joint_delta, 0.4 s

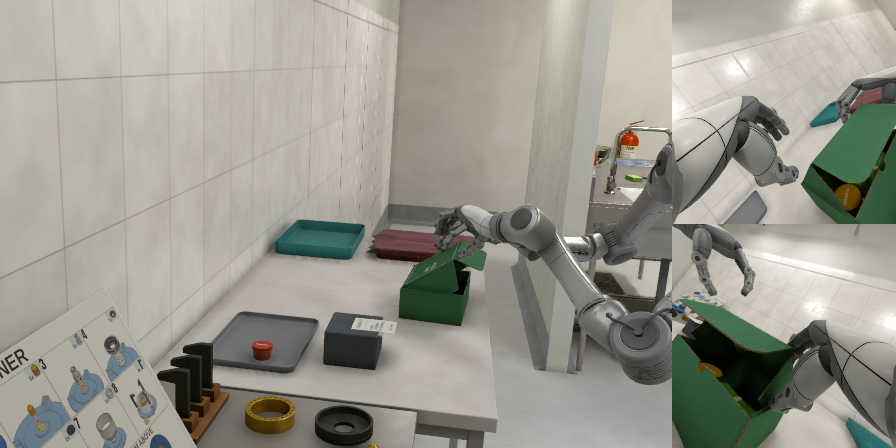R joints 3 45 -19 117 16 -13 31, 628 -275 124, 66 37 -65, 60 25 76, 54, tips 12 10 135, 25 80 136, 7 80 135, -11 81 131. L joints 40 26 -46 115 15 -44 34, 644 -70 211, 44 -48 -76, -51 56 -65, 52, tips 13 -17 134, 25 -85 135, 7 -85 136, -11 -85 131. Torso joints 758. Base. Camera 847 1550 626, 5 -97 -23, -100 -6 4

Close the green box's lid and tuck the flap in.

R502498498495500502498503t499494500i499496500m500500500r500500500 L505362441525310312594501t500500500i499500500m500500500r500500500 B500500500
